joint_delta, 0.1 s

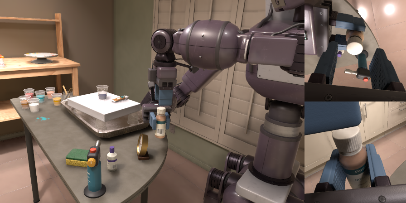R joints 8 39 2 117 -78 36 -59, 563 -262 927, 64 76 -7, 76 -65 -1, 32. L joints 109 2 -72 62 -91 90 -138, 560 -261 1009, -1 1 -100, 65 76 0, 49. Torso joints 188. Camera 1125 151 1222, -74 -60 -31, -64 77 5

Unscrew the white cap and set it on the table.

R500500500500500500499490 L486489487485490484492488
